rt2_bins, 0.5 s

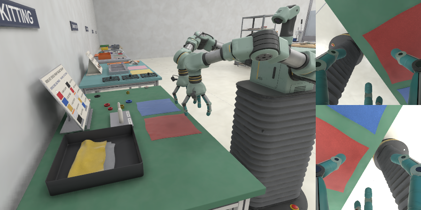R 538 -93 100, -10 0 -99, -99 2 10, 103, tips 0 -60 147, 51 30 147, -51 29 147. L 541 75 100, -11 1 -99, 99 -1 -11, 103, tips 0 60 147, 51 -29 147, -52 -29 147. Base. Camera 906 889 481, -18 -91 -37, -98 22 -5

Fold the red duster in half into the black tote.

0 125 135 103 128 128 130 71 128 128 128 128 128 128 128 128 128 124 133 103 128 128 130 70 128 128 128 128 128 128 128 128 128 128 128 128
